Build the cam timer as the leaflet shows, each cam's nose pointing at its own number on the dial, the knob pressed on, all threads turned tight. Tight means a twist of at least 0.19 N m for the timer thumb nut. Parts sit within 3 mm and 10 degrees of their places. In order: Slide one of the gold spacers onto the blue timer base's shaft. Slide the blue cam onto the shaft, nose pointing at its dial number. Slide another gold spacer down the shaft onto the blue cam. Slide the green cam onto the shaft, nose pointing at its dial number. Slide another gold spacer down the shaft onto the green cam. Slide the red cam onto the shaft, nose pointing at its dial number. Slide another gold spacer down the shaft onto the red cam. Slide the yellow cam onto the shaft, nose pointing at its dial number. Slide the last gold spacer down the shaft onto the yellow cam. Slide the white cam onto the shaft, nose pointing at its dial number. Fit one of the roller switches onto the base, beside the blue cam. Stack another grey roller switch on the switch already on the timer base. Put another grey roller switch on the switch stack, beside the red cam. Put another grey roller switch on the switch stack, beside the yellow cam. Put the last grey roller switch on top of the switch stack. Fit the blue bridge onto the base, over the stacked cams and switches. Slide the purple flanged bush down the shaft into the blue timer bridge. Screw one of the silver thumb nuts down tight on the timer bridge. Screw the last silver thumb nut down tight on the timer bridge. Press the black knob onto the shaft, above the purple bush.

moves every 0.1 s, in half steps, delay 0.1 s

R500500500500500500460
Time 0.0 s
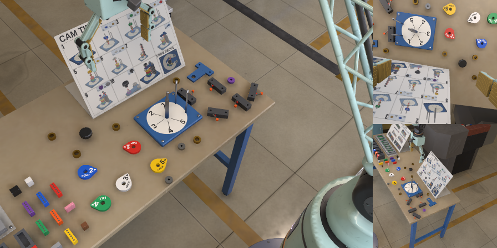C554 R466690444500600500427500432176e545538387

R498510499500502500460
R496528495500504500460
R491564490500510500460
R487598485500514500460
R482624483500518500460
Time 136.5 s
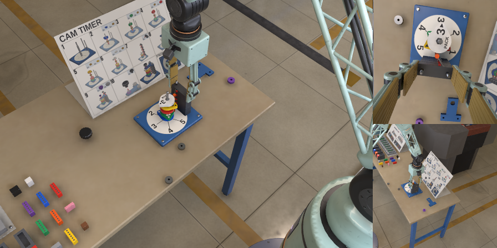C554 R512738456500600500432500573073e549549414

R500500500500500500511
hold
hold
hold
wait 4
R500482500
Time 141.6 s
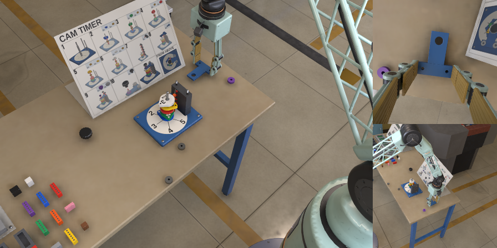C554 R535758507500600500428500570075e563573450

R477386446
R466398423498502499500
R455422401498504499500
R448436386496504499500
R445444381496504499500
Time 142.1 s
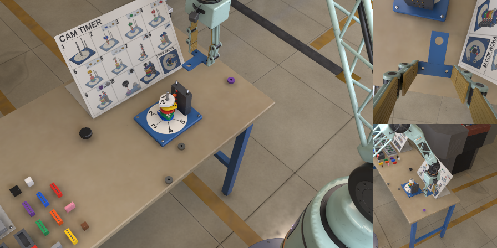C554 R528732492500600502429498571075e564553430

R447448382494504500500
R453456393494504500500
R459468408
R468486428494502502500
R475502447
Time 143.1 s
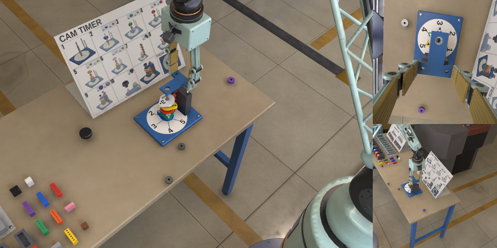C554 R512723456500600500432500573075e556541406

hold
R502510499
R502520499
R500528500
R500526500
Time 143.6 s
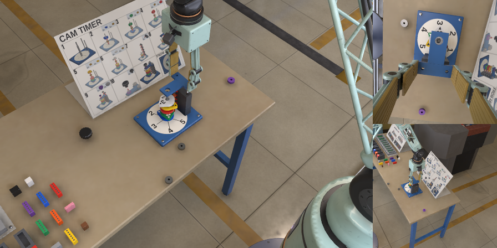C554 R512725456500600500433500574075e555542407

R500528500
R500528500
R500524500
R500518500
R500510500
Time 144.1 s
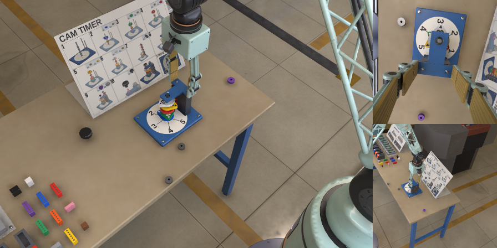C554 R512732456500600500433500574075e551546411

hold
hold
R500502500500500500511
hold
hold
R500500500
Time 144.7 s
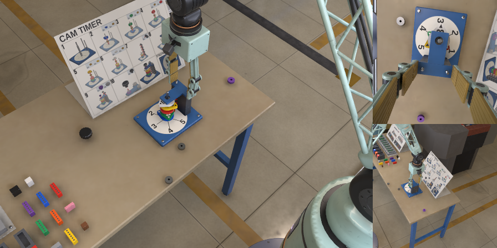C554 R512734456500600500433500574082e551547412

hold
hold
hold
R501484502500498500500
R506470505500496500500
R519464513500484500500
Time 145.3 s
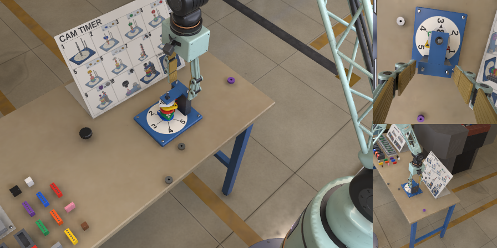C554 R512733456500600500432500574086e551546411

R535474525500472500460
R555496542500456500460
R571518554500442500460
R579534559499436498467
R581536559501436498500
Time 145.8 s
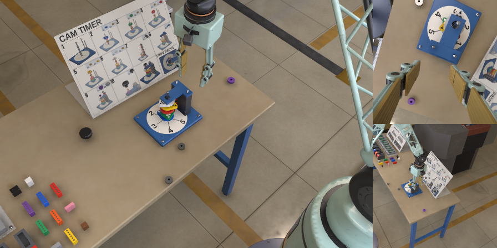C554 R523729464499600500413499549060e560544415

R579534559502436499500
R579536559502436499500
R579536559503436497500
R579536559503436497500
R573536555503440497500
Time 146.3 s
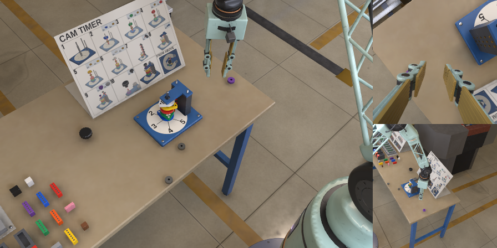C554 R544738480499600499400499491042e570550430

R562530546503450497500
R546528534503462497500
R533528525503474497500
R521530514504484499500
R508528506
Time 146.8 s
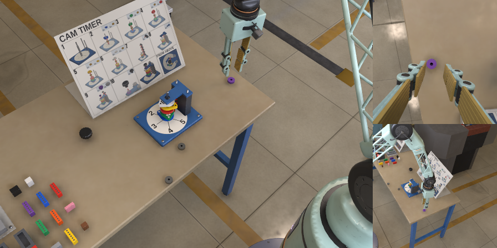C554 R558747491499600499413499452042e578557442

R500520500
R498510501501500498500
hold
hold
hold
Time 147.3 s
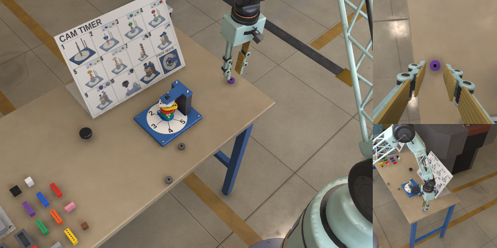C554 R559751492500600500414500449042e578560444

R499510498
R499522498
R500534500
R500536500
R500530500
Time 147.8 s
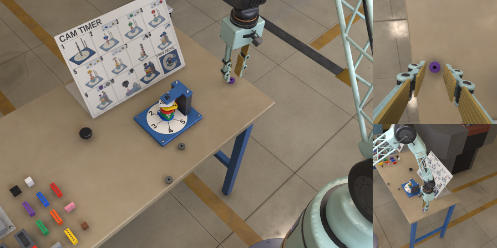C554 R559755492500600500414500449042e576563447

R500520500
R500508500
hold
hold
R500500500500500500474
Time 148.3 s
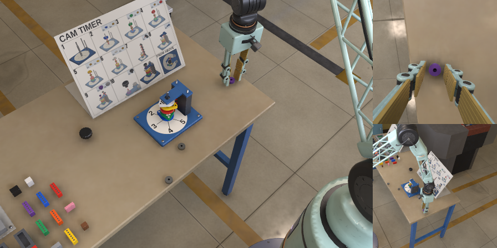C554 R559760492500600500414500449042e575566450

hold
hold
hold
hold
hold
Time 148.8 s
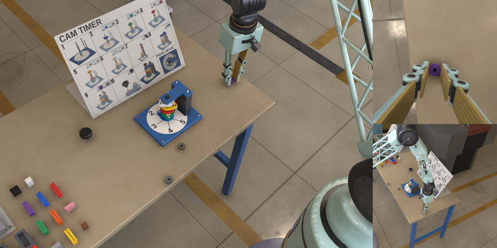C554 R559760492500600500414500449026e575566450

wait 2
R499482498
R494464495500496500500
R478448482500478500500
R458444467500460500500
R437442452500442500500
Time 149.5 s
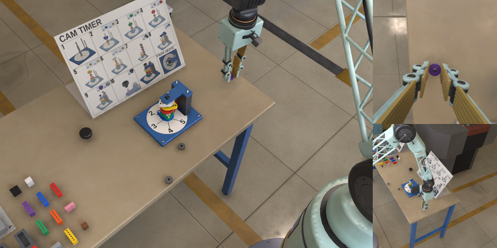C554 R556752489500600501420500440026e576561445

R423442440498428499500
R415446436498422499500
R415446434496422501500
R417446434496422501500
R417448434496420501500
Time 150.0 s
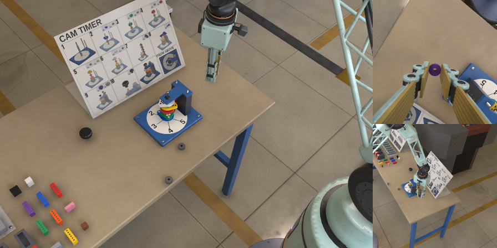C554 R536737473501600502474502403026e565549426

R415446434496420501500
R415446434496420501500
R415446434494422502500
R419450435496424501500
R426456443496430501500
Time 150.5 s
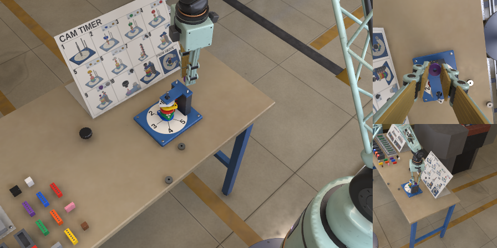C554 R514723456501600502545501411026e557541407

R437466450496440501500
R449486463494454502500
R464504471495466504500
R479518486497482503500
R493524496499494502500
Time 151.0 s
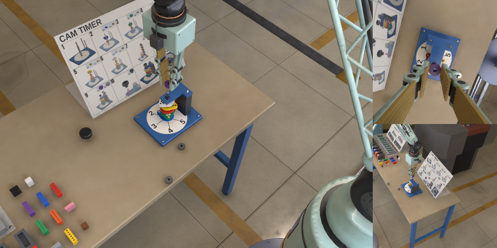C554 R500718445501600500579500439026e552538397

R499518502
hold
hold
hold
R500508500
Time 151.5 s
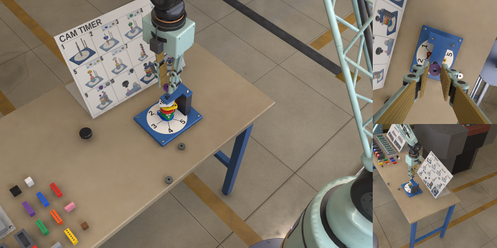C554 R500721445500600500580500440026e550540399

R499514498
R500518500
R500520500
R500528500
R500534500
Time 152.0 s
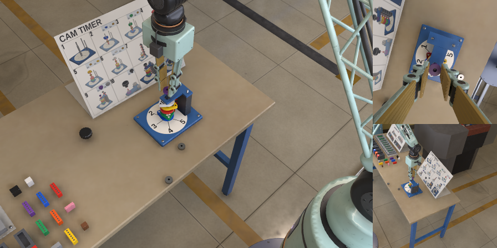C554 R500725445500600500580500440026e548542400

R500528500
R500520500
R500514500
R500512500
hold
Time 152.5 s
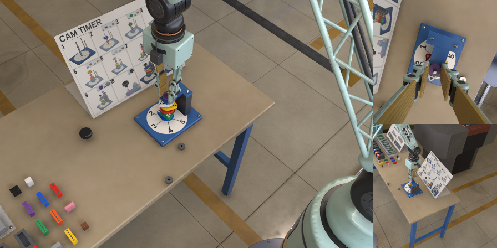C554 R500731445500600500580500440026e545545403

R500502500
R500502500
hold
R500502500500500500512
hold
hold
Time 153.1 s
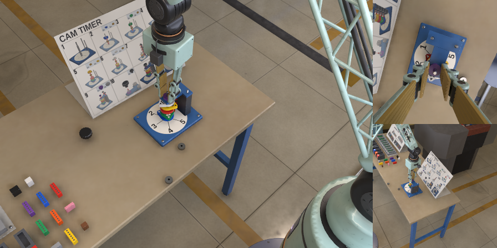C554 R500731445500600500580500440026e544546404

hold
hold
hold
R500500500
hold
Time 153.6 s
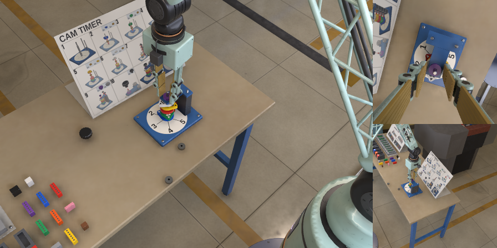C554 R500732445500600500580500440038e544546404

hold
R500482500
R501460498500498500500
R504436493500492500500
R506428486500484500500
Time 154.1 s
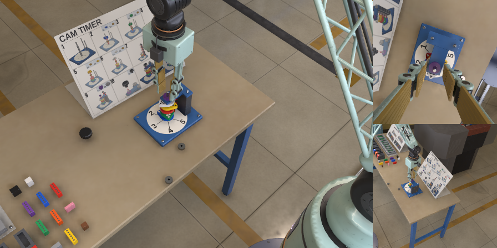C554 R500726445500600500581500441038e546543402

R513454473500474500500
R519494459499462498500
R521544445499448498500
R528576433498436499500
R532592427498430499500
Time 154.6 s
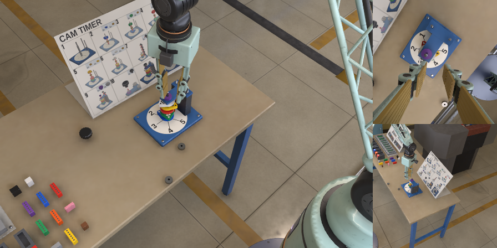C554 R504724434500600501596500471038e551537394

R533592429498432501500
R528580435500442500500
R522566449500452500500
R515554462498464501500
R511546476498476501500
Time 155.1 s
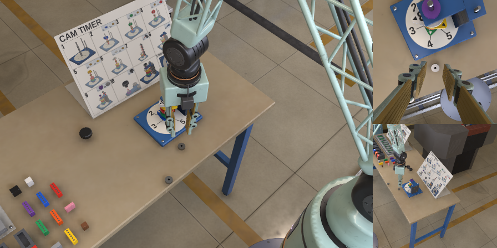C554 R511745418500600501597500525038e538546397

R507538489
R503530495
R500516500
R500506500
R500500500500498500500
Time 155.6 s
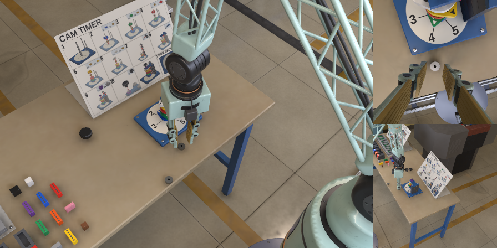C554 R512753416500600500595500532038e532553401

hold
hold
R500510500
R500522500
R500532500
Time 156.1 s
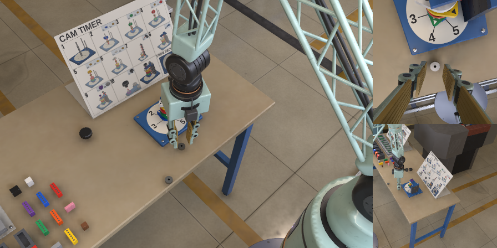C554 R513754416500600500594500533038e531553402

R500534500
R500530500
R500522500
hold
hold
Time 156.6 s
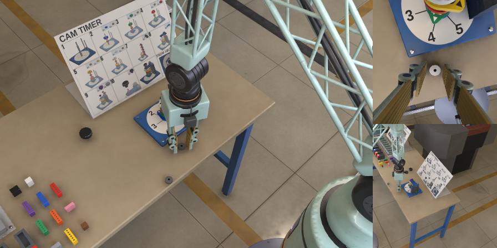C554 R513762416500600500594500533038e526560406

R500500500
R500500500500502500475
hold
R500500500500500500500
hold
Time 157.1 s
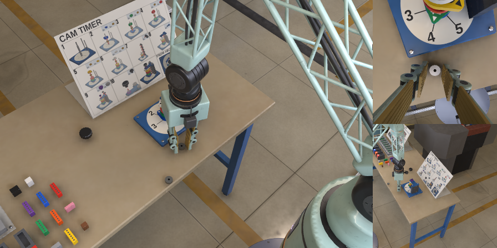C554 R513762416500600500595500532026e526560406

hold
hold
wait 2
R500482500
R501458502
R500422506
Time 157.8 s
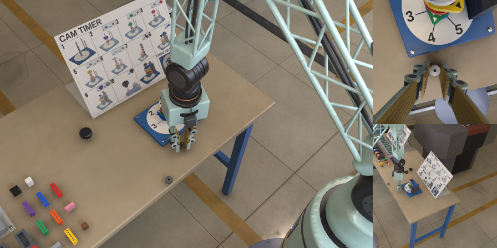C554 R512759416500600500595500532023e526559405

R498394515499498498500
R496378535498494499500
R492380557498492499500
R490400583498490499500
R487418602499488498500
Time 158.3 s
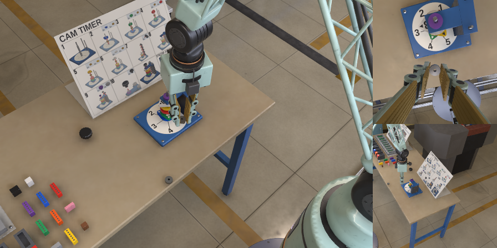C554 R511731425499600500593501536023e546540395

R486442617501488498500
R485462620502486499500
R486482605504488499500
R490496585504490501500
R492514563506492500500
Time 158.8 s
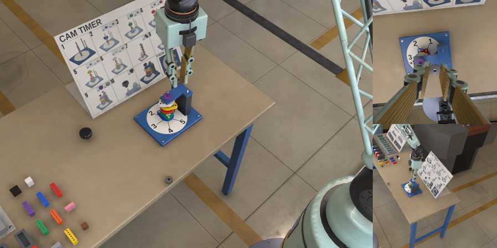C554 R508719452500600498588501547023e555539402

R495528545
R496534526504498501500
R499530509
R501520502
hold
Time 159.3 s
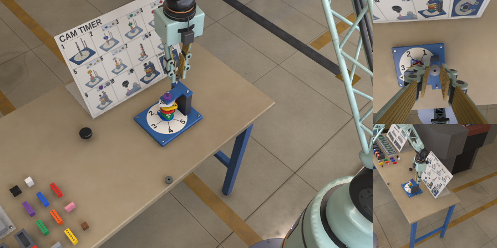C554 R507726461500600500587500549023e553545410

hold
hold
R498506501
R498512501
R500516500
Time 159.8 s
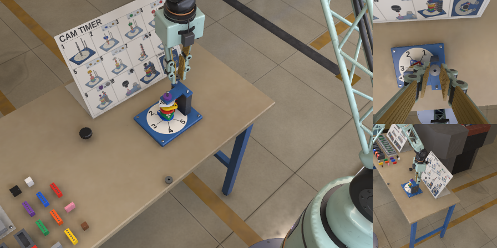C554 R507727461500600500587500549023e552545410

R500516500
R500514500
R500512500
hold
hold
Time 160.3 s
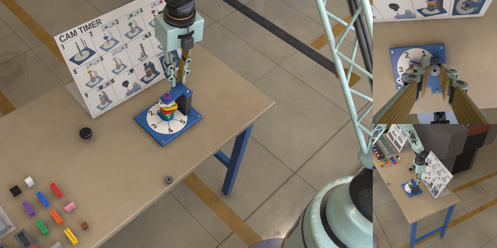C554 R507730461500600500587500549023e550547412

R500502500500534500500
R500502500500568500500
R500502500500584500500
R500502500500584500500
R500502500500584500500
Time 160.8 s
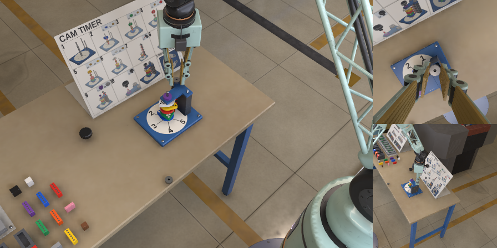C554 R507730461500600500600500505023e550547412

R500502500500584500500
R502502499500584500500
R502502499500586500500
R502502499500584500500
R502502499500584500500
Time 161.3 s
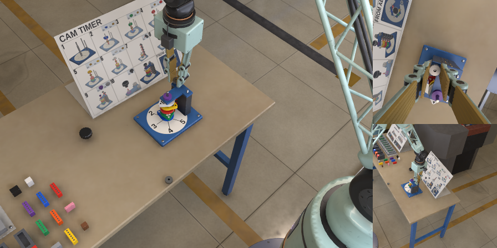C554 R507730461500600500575500433023e550547412

R502502499500584500500
R502502499500584500500
R502502499498584501500
R502502499498586501500
R502502499500586500500
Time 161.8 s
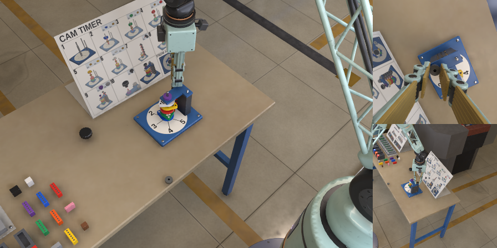C554 R507730461500600500507500400023e550547412

R502502499499584498500
R502502499500584500500
R501502498498584501500
R501502498500584500500
R501502498498584499500
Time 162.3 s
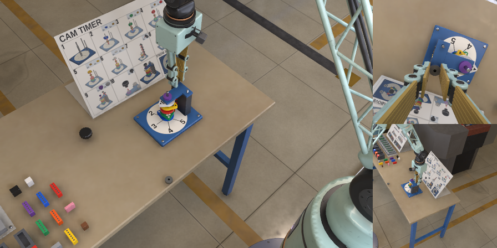C554 R507730461500600501435500424023e550547412

R501500498498584501500
R501500498498584501500
R501500498500584500500
R501500498500584500500
R501500498500586500500
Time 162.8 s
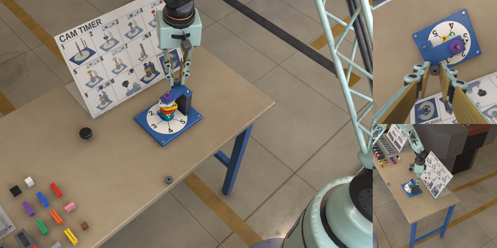C554 R507730461500600501400500491023e550547412

R501500498498586501500
R501500498498584501500
R501500498498584501500
R501500498500584500500
R501500498500584500500
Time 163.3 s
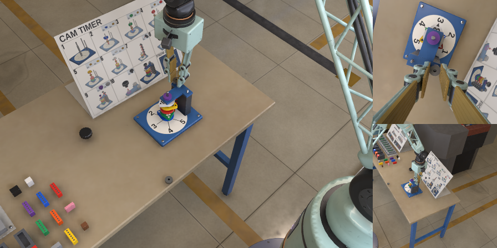C554 R507731461500600500423500563023e550547412

R499500498500584500500
R499500498498584501500
R499500498500584500500
R499500498501584502500
R499500498500584500500
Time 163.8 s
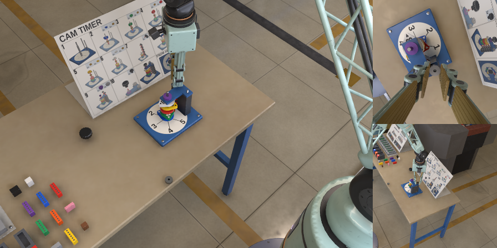C554 R507731461500600500489500599022e550547412

R500500500498584501500
R499500498498584501500
R499500498501578502510
R499500498500550500500
R500498500500518500500
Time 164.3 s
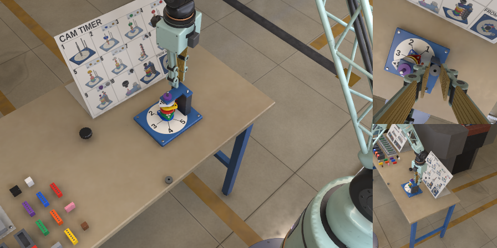C554 R507731460500600500558500581029e550547412

hold
hold
hold
R500500500500466500500
R500500500500432500500
